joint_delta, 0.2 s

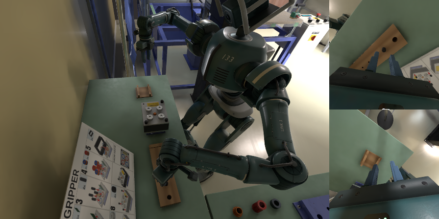R joints 119 89 -109 127 -82 98 97, 317 -370 182, -1 1 -100, -85 -52 0, 34. L joints 79 55 -83 95 83 -88 -28, 485 300 82, 0 0 -100, 92 38 0, 30. Torso joints 363. Base. Camera 620 505 728, -31 -61 -73, -91 41 4

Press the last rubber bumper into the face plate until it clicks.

L481498494496487520499494
